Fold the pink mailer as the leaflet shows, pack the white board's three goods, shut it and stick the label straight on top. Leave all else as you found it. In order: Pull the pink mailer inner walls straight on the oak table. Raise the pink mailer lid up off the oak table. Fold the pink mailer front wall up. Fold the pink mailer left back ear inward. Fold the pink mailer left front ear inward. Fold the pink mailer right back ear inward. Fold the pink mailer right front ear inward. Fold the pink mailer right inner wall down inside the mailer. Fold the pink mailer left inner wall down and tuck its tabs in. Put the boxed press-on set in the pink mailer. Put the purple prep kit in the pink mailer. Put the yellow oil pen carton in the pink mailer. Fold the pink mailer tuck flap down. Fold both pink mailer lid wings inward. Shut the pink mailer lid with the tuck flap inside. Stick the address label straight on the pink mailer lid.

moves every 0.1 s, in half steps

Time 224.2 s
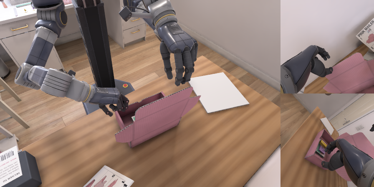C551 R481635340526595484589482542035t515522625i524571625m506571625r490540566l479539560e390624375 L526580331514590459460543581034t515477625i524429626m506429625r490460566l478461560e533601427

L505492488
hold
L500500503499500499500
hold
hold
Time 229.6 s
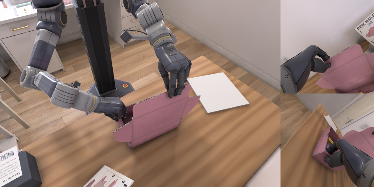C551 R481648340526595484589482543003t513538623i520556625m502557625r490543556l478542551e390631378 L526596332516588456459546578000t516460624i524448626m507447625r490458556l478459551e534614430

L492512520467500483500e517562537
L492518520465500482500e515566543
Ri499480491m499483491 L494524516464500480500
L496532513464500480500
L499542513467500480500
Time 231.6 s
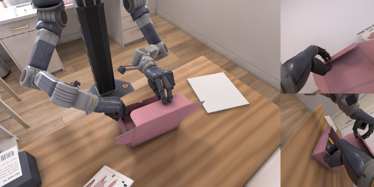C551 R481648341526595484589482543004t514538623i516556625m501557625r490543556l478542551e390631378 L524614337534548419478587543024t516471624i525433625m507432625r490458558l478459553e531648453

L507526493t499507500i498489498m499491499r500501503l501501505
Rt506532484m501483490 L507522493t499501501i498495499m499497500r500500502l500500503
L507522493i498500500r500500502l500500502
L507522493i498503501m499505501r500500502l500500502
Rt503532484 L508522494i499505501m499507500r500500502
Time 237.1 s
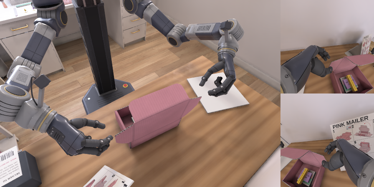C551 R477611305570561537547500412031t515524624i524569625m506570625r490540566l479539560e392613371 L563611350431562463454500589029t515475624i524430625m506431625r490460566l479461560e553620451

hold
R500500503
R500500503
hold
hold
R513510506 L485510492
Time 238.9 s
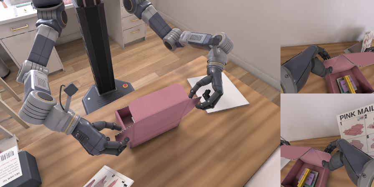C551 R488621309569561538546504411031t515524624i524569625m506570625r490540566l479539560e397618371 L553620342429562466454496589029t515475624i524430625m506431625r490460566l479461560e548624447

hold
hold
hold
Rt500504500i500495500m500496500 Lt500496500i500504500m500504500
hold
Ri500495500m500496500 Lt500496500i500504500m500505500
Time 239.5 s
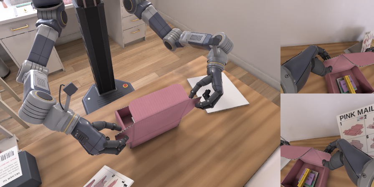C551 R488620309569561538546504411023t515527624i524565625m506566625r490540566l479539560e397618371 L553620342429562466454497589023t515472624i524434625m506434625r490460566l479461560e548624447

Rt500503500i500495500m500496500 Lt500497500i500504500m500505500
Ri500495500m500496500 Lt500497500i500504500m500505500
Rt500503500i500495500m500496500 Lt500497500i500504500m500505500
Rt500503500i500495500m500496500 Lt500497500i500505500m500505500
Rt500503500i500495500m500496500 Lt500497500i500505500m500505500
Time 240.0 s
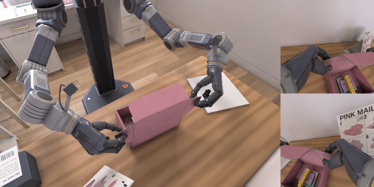C551 R488620309569561538546504411013t515531624i524558626m506560625r490540566l479539560e397618371 L553620342429562466454497589011t515468624i524440625m506442625r490460566l479461560e548624447

Rt500503500i500495500m500496500 Lt500496500i500505500m500505500
Rt500503500i500494500m500496500 Li500505500m500505500
Rt499504500m500495500 Lt499496500i500505500m500505500
Ri500496499m500495500 Lt499496500i500505500
Rt500504500i500499499m500495500 Lt499500500i500502500m500501500
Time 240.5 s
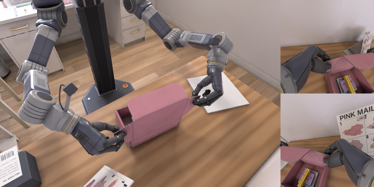C551 R488620309569561538546504411002t515535624i524552626m506553625r490540566l479539560e397618371 L553620342429562466454497589001t515464625i524448626m506448626r490460566l479461560e548624447

Rt500501500i500498499m500499500 Lt501487495i498506497m499506496r500500499l500500499
Rt502513496i498492498m499495497r500501499l500501499 Lt503474488i497511494m499513492r500500497l500500497
Rt503526489i496486494m499489493r500500497l501500497 Lt505465481i496515492m498517489l501500497
Rt505534482i494481491m499484490l501500497 Lt505467482r500500497
Rm498485491r500500497l501500497 Li496515493m499517490r500500497l501499497
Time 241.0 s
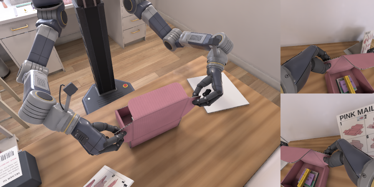C551 R488620309569561538546504411000t515538624i524550625m506551624r491540563l479539557e397618371 L553620342429562466454497589000t515461623i523449624m507449625r490460562l479461556e548624447

Rt504534482i493481491m498484491r500500497l501500497
Ri494480490 Li497516492r500500497l500500498
Rr500500497l500500498 Li501517492m498517489r500499497l500500498
hold
Rt505534482r499500497l500500498 Lt503468483i496515493r500499498l500499498
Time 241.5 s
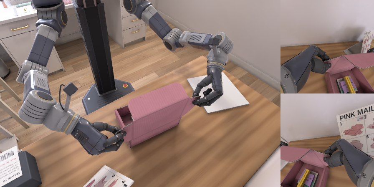C551 R488620309569561538546504411000t515538624i524550626m506550625r491540559l479539554e397618371 L553620342429562466454497589000t516461623i522449625m506449625r490459558l479460553e548624447

hold
hold
Rr500501499l500501499 Lr500499499l500499499
hold
hold
Rr500502499l500501499 Lr499499499
hold
L497498503
hold
Rm498485491r499501499l500501500
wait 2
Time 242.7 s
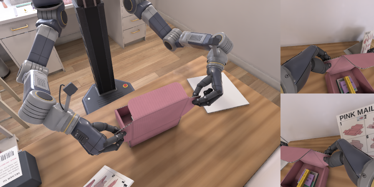C551 R488620309569561538546504411000t515538624i524550625m507550625r490543556l478542551e396618371 L553620342429562466454497589000t516461623i525449625m506449625r490458556l478458551e548624447

R495498512499518501500e475510507 L492498512500484500500e504522520
R491498522499534501500e452522514 L485498519500466500500
R490498529499540501500 L481496521499460499500
R496498529500540500500 L480496519500460500500
R501498528500538500500 L478498515500460500500
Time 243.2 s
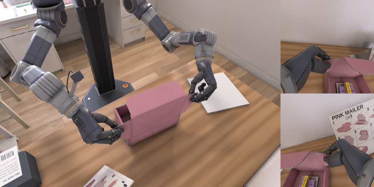C551 R486620312576563519522503403000t514539623i524549625m507551625r490543556l478542551e386622375 L551620346440562450434497575000t515461623i525450625m506448625r490458556l478458551e547634455

R507498528500538500500 L476498511501462499500m499519488r500499500
R510498528500540500500i494482491m497483489 L471498508501462499500
R513498531501540501500 L466496507500462500500
R519498533500538503500 L463498502500462500500
R526500531499536501500e542494490 L462498498500462500500
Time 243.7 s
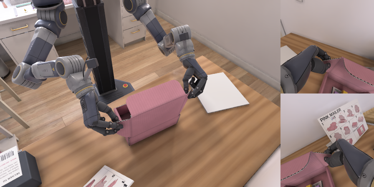C551 R485620317576564485479503402000t513540623i525550625m506552625r490543556l478542551e388625376 L548620349468563430408498540000t514460623i525449625m506448625r490457556l478458551e542639455

R528500531500536500500e552492488 L460500496500462500500
R528498531500538500500e562490489 L459500495501462499500i493518491m499517490
R534498531499536501500t507532483i493480490e572486490 L454498491501466499500
R540500534499532501500e575484492 L451500485499470499500
R534508539493522496500i492477488m499485491 L449506494493478496500
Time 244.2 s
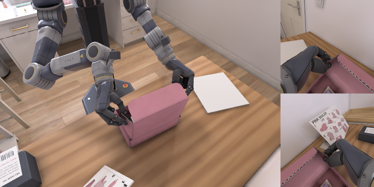C551 R490619321566563460448502415000t516539624i524553626m506550624r490543556l478542551e403622373 L542620348494564423400498507000t517461623i525447626m506449624r490457556l478458551e535638445

R528514547485512492500 L446512505485488492500i493521489
R517524553480502490500t503534482i493477489 L447522517478500488500t503467482i494519491e484540529
R507532555475492488500 L452530524474508487500e490554553
R504540552475488488500 L456540528474510487500
R504544547477490487500 L462546524475510488500
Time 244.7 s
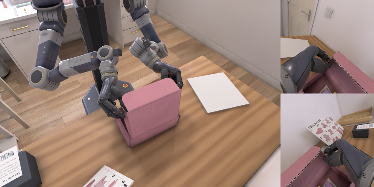C551 R488624331566545439436490424000t519540623i527556627m505551625r490543556l478542551e400632378 L535624355511545411401510493000t518460623i522444626m506447625r490457556l478458551e530649455

R503548541477490487500e463544531 L469550523477510490500
R500552535477490490500 L476554524478510488500
R496554529478490491500e462550544 L483558522480508490500
R497552521481490494500e467554551 L488556516481508491500
R503536514489492498500e482532532 L490540508488506495500
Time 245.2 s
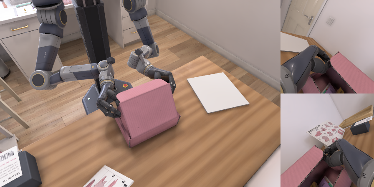C551 R483634337571520433436480426000t519540623i527555627m505551625r490543556l478542551e390645389 L532634362513521403403521491000t518459623i521445626m506447626r490457556l478458551e521663476

Re495510509
hold
hold
Rt501530484i491478490m500486491 Lt501476488i499516493m499515492
Rt500524489i492481492m500489493 L494510497t500491497i500505498m500505498
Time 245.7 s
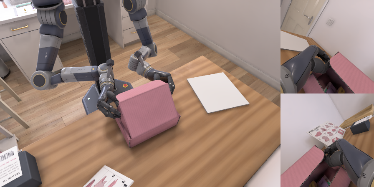C551 R483635338572518433436479426000t519540623i527555627m505551625r490543556l478542551e389647391 L531635363514518403403521491000t518459623i522444626m505448625r490457556l478458551e520664477

Rt499519492i493483494m500491495 L493510499t500501500i499499500m501498500
Rt499516494i493485495m501493497 L492508500t499502500i499499500m503496501
Rt498514495i493486495m501495498 L493504502503502500500t498503500i499498500m501496500
Rt498513495i496488496m500496498 L496502502t499504500i499498499m501496500
Rt498512496i497490497 L496502502t498512501i500490499m500486499r500502503l501502502
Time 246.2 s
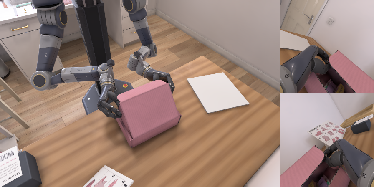C551 R484636338572519433437480425000t519538624i525554627m506550625r490543556l478542551e389647390 L530636363513520403403521491007t518463623i522438627m506443626r490457556l478458551e519664478

Rt498512496m500497498 L496502507500500500500t498510501i501491498m500488499r500503504l501502505
Rt498511496i497491497m500498499 L490502526500498500500t498507501m500490499r500502506l500501504
L489504547i501499499m500498500l500501503
Rt498511496 L510500560t499501500i501502500m500501500l500500502
Ri498492497 L533494562503502497500t499501500m500502500r500500502
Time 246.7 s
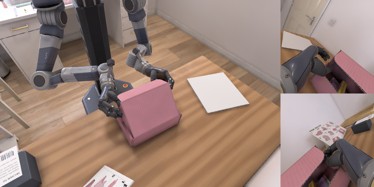C551 R484636338573519434437480425000t518537624i525554627m506550624r490543556l478542551e389647390 L530637372513520403403521491027t516473624i523430625m506431625r490460562l478461556e510668488

Rm500499500 L538478551512512487500i500502500m500502500r500500502l501500502
Ri498493498 L533462535520522475500r500500502l501501502
Rt498511496 L522452523525526466500r500500502l500500502
L512448516528528463500r500500502e558494499
L508448512529530462500l500500501e610482498
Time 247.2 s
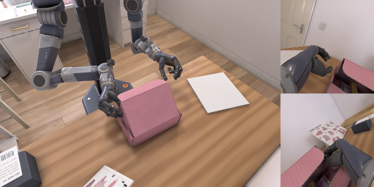C551 R485636338573519434437480425000t518537624i526554627m506550625r490543556l478542551e389647390 L537627381501537407411542516026t515474624i523432625m506433625r490460566l478461559e503669494

L508452510531532460500e646464500
L503452508531532463500e663440502
L500456508528530466500
L499472507517518478500
L497490503507506493500
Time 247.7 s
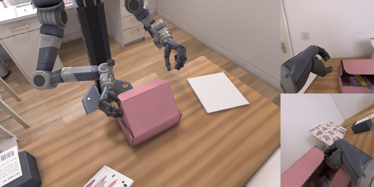C551 R485636338573519434437479425000t518537624i526554627m506550625r490543556l478542551e389647390 L538617384494560420436559549026t515474624i523432625m506433625r490460566l478461560e539655495

hold
hold
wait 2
Rt499511496i498494498 L501500501
L501500499
hold
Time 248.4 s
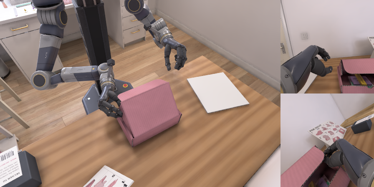C551 R485636338573519434437479425000t518537624i526554627m506550625r490543556l478542551e389647390 L538617384494560420436559549026t515474624i523432625m506433625r490460566l478461560e539654495

hold
hold
L474482469511520494500t500509500i500491500m500490500
L447466436521540489500t500517500i500484500m500483500
L433464425522542488500e592386416
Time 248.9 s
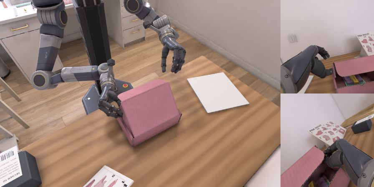C551 R485636338573519434437479425000t519537624i526554627m506550625r490543556l478542551e389647390 L530613374483569429450556566050t515485624i523420625m506420625r490460566l478461560e551643487

L426472427519536488500i500492500e560400411
L418484433514528491500e524430408
L412496436508520491500e497460411
L411504438505514491500e483468412
L411506438504514493500e475470415
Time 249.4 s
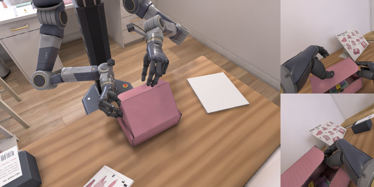C551 R485636338573519434437479425000t519537624i526554627m506550625r490543556l478542551e389647390 L507611356476578442471552581060t515491624i523416625m506416625r490460566l478461560e557625462

L411504438504514493500e468470417
L415504442505514494500e464470421
L446502464504508496500
L481500488
hold
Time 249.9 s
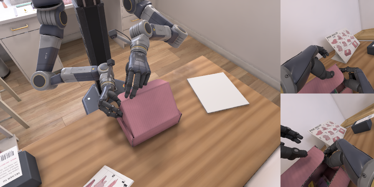C551 R485636338573519434438480425000t519537624i526553627m506550625r490543556l478542551e389647390 L492612346475581447480550584060t515491624i523416625m506416625r490460566l478461560e550619446

L502500504
hold
hold
L502512504
L506526508500498500500
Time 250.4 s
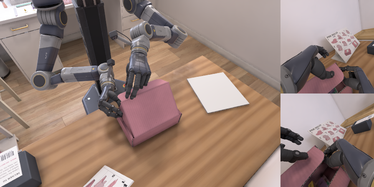C551 R485636338573519434438480425000t519537624i526553627m506550625r490543556l478542551e389647390 L493614346475581446480550584060t515491624i523416625m506416625r490460566l478461560e550620447

L509530508
L507526507500496500500
L503514506
L500506503
hold
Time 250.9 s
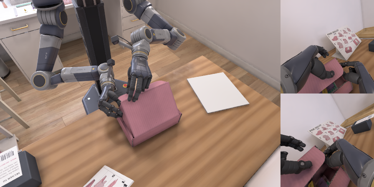C551 R485636338573519434437479425000t519537624i526553627m506550625r490543556l478542551e389647390 L494619348476581446478550584059t516490624i523416625m506416625r490460566l478461560e550624450

hold
Lt499501500
R500504500t499507498i499497499
R501504501500498503500t500501500i500499500m500499500e500506508
Rt500499500i500501500m500501500e498512514
R503504503501496501500t500498500i500503501m500503500e499514516 Lt499500500
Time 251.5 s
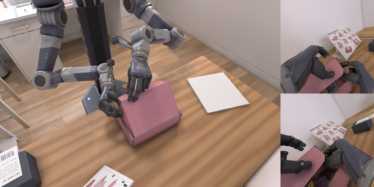C551 R485636339574519435438479424002t519535624i526554627m506550625r490543556l478542551e389648392 L494619347476581446478550584060t515491624i523416625m506416625r490460566l478461560e550624450

Rt500497500i500504501m500504500e499512513
R503502503500496503500t499494500i499508500m500509500r500499501l500499501
Rt498489500i499515498m500514501r500499502l500500503
R502498504500498500500t497493500i498512496m500512501r500500505l500499504
R498498509t497497500i499507498r500499504l502497504
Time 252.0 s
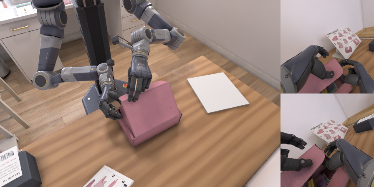C551 R486637339575520437441479422027t517526624i524569625m506565625r490542559l478541554e389650394 L494619347476581446478550584060t515491624i523416625m506416625r490460566l478461560e550624450

R485500522500498500500i499500500m500503500r500499507l501498505
R470500530i500498501
R457500523e461506522
R448498512r500500502l501500501e450500519
R440496497l501500501e441494520
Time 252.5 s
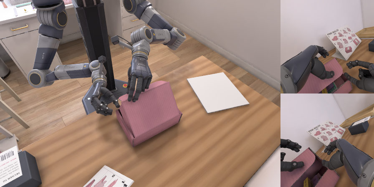C551 R475637344576520438441479422027t515526624i524568625m506567625r490541566l479539559e380651399 L494619347476581446478550584060t515491624i523416625m506416625r490460566l478461560e550624450

R446494491e447490517
R471496496e472492510
Re493496502
hold
R499500501
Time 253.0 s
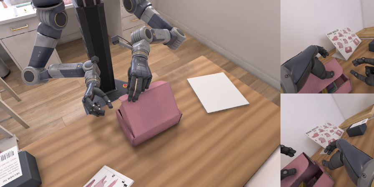C551 R470636343576521438441479422027t515526624i524567625m506567625r490541566l479539559e372650402 L494619347476581446478550584060t515491624i523416625m506416625r490460566l478461560e550624450

hold
hold
R498492485505488518500t500494500i500506500m500507500
R494488468512474538500t500488500i500512500m500512500
R493486464516468545500e446400437
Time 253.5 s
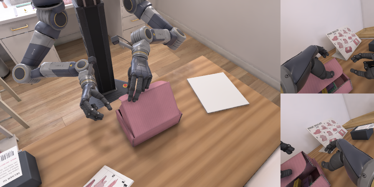C551 R469636339577538449456475414043t515518625i524576625m506576625r490541566l479539559e367643397 L494619347476581446478550584060t515491624i523416625m506416625r490460566l478461560e550624450

R494486465516468545500e453380433
R496486466516468545500t500498500e463366439
R496488466516470545500e475354447
R497488468518470543500e487344458
R498488466518468543500
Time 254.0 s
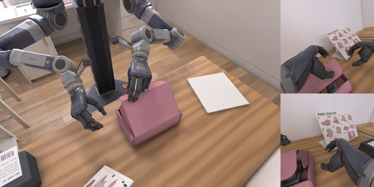C551 R467634329564574480494479402050t515514625i524579625m506579625r490541566l479539559e359605382 L494619347476581446478550584060t515491624i523416625m506416625r490460566l478461560e550624450

R504490466513466542500
R513492468510464539500
R524492468507460536500e556436478
R534494469504456534500e561486472 Lt501500500
R538500473504454534500e566512469
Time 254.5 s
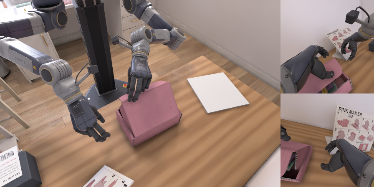C551 R472633320536593505536492407050t515514625i524579625m506579625r490541566l479539559e370581375 L494619347476581446478550584060t515491624i523416625m506416625r490460566l478461560e550624450

R540500474503454532500e579520467
R540502474501454531500e591518469
R540502474500452530500
R541502478496452529500
R540506483491452524500
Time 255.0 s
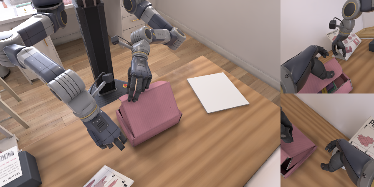C551 R482634313503599515573508432050t515514625i524579625m506579625r490541566l479539559e395585368 L494619347476581446478550584060t516491624i523416625m506416625r490460566l478461560e550624450

R536508490482452516500
R535512497475452510500 Lt499500500
R534514501470452503500e524516500
R533518506470454500500e514518499
R532538513474462498500e506530500
